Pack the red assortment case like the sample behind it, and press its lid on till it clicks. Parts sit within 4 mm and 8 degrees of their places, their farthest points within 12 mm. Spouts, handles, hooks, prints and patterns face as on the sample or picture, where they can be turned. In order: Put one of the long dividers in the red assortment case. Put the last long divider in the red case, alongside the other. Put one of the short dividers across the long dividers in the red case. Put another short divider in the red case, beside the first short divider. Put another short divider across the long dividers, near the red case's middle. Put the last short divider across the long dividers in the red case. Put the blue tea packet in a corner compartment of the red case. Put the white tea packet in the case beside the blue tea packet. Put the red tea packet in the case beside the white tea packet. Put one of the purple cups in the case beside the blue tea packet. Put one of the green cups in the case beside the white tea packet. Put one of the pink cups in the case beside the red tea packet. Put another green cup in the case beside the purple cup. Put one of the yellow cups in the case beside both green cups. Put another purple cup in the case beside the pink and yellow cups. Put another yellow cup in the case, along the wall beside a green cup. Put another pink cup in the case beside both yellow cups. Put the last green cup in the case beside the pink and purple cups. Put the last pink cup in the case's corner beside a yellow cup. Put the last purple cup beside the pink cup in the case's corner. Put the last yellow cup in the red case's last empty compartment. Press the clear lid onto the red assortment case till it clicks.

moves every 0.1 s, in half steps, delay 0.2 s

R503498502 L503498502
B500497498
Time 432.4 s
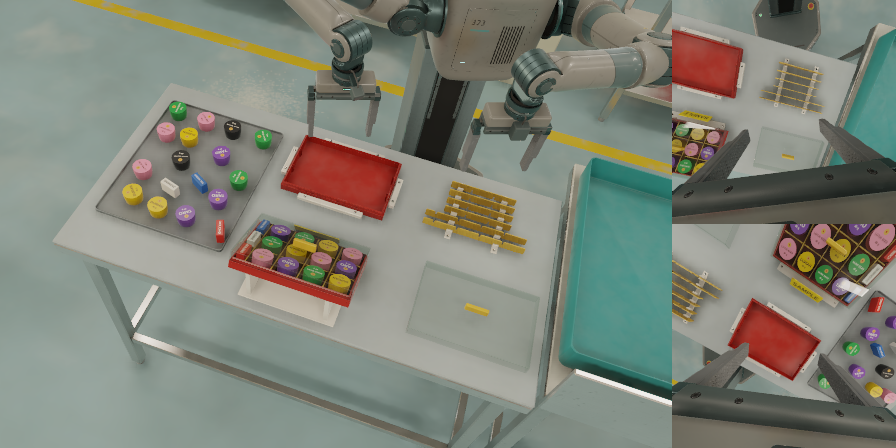C555 R524762505500600500400500491127e474685573 L609746471500600500600500508128e685692507

B499490492
R498498503 B497480484
B495469476
L491498505 B494460469
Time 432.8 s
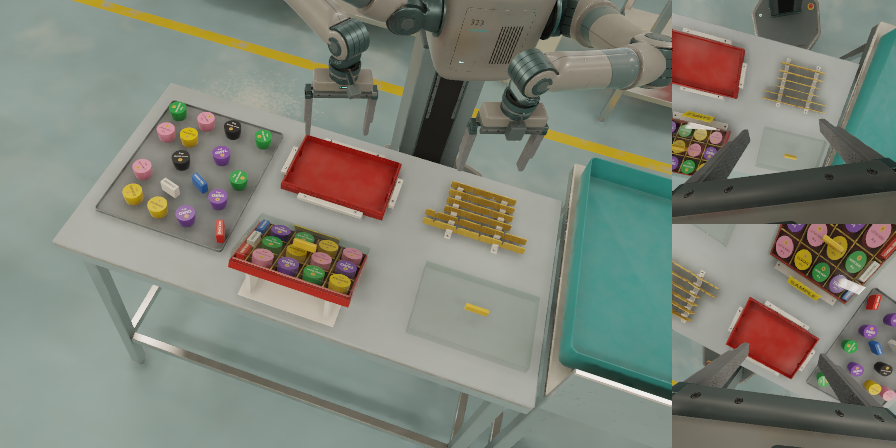C555 R521762507500600500400500493127e472685574 L605746471500600500600500507128e682692506

B492453463
B491447458
B490443455
B490441453
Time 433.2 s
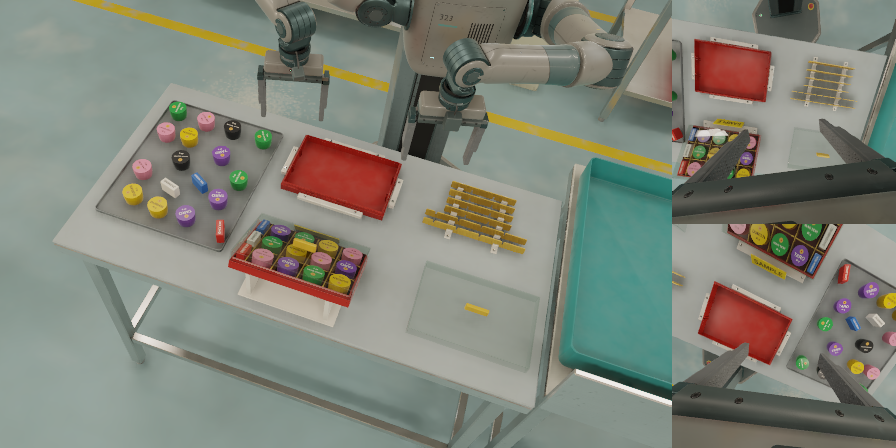C555 R491762519500600500400500503127e452685590 L571746476500600500600500497128e655692503

B489440452
B490441453
B490444455
B491448459
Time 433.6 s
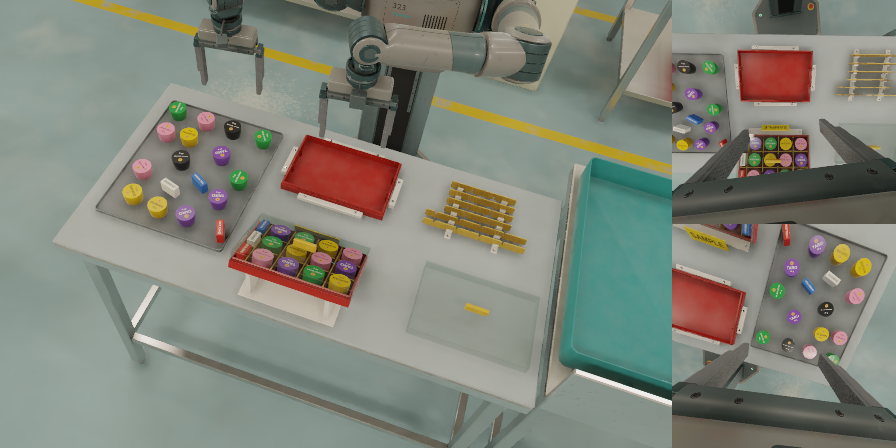C555 R452762543500600500401500517127e424685618 L525746488500600500598500482128e613692503

B492454464
B494462470
B496471476
B498481484
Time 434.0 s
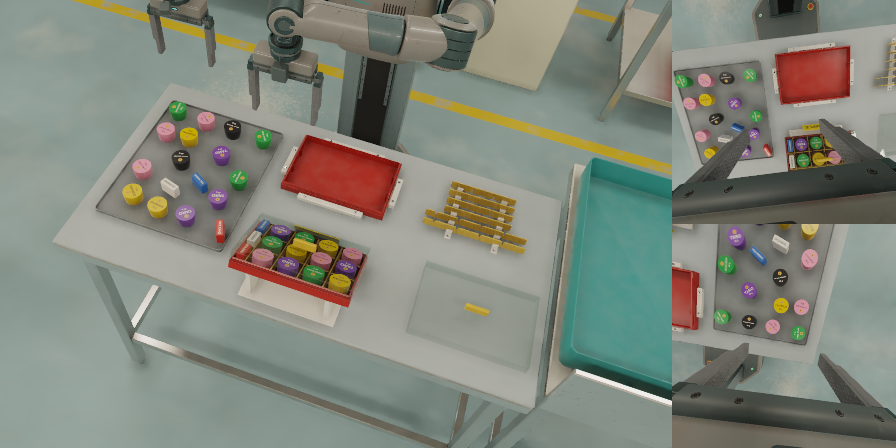C555 R422763566501600500404501529127e402685645 L488746503501600500596499471128e576692507

B499491492
hold
hold
hold
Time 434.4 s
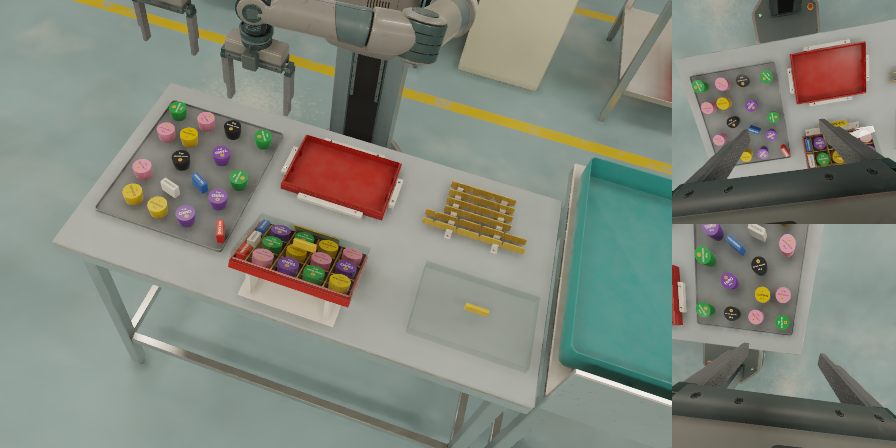C555 R413763575501600500405501533127e395684657 L476746509501600500594499467128e561692510

hold
R498500503
hold
hold
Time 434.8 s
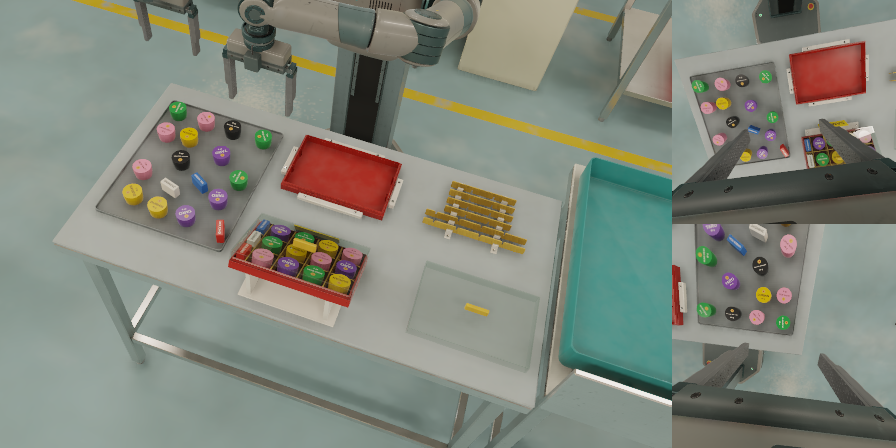C555 R413762574500600500405500533127e395685657 L477746509500600500594500467128e561692511

hold
hold
hold
hold
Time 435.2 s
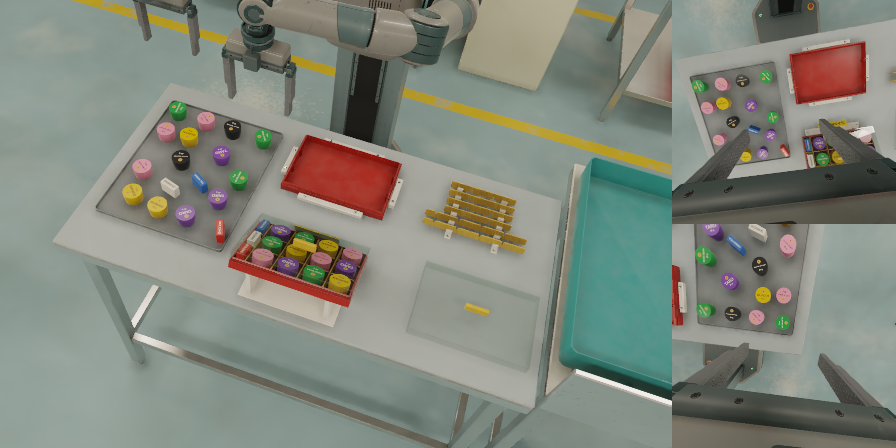C555 R413762574500600500405500533127e395685657 L477746508500600500594500467128e561692510

L510498500500496500460
L522498497500492500460
L553498487500480500460
L584498479500468500460
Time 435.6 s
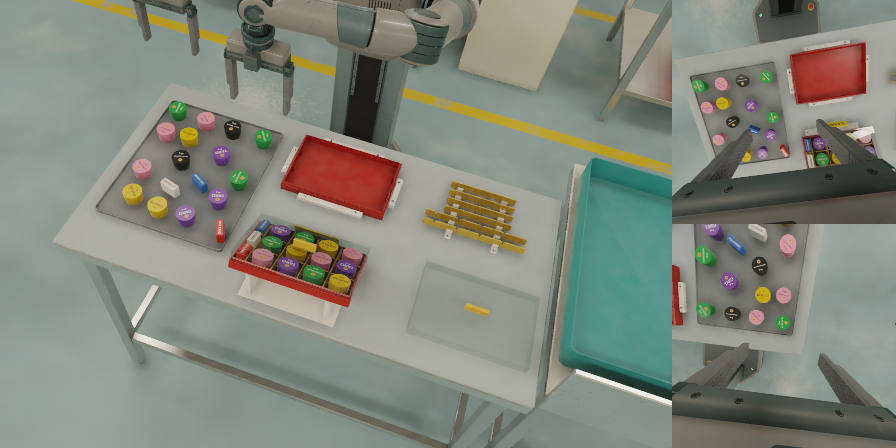C555 R413762574500600500405500533127e395685657 L477746508500600500595500468103e561692510

L620498469500458500460
L648498462500450500466
L663504459500448500500e656496471
L669514458500446500500e663502479
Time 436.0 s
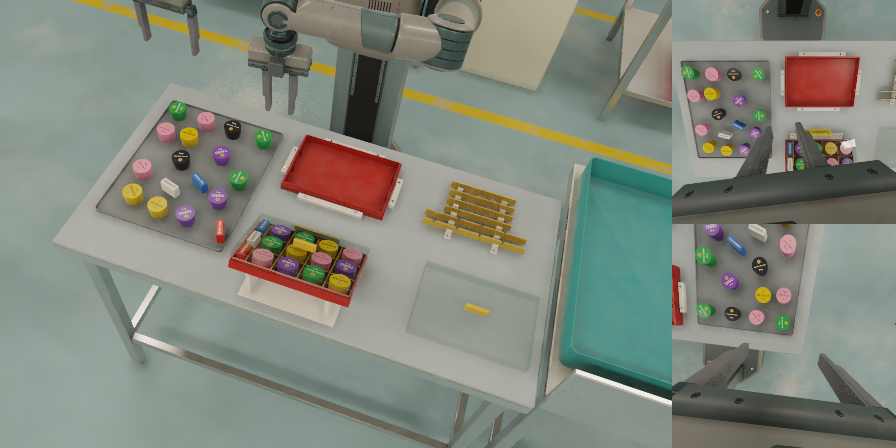C555 R413762574500600500405500533127e395685657 L492746504500600500599500486028e573692506

L671534458500446500500e663516484
L671556458501446498500e664532490
L671582458501446498500e662548496
L670602456501446498500e659562503
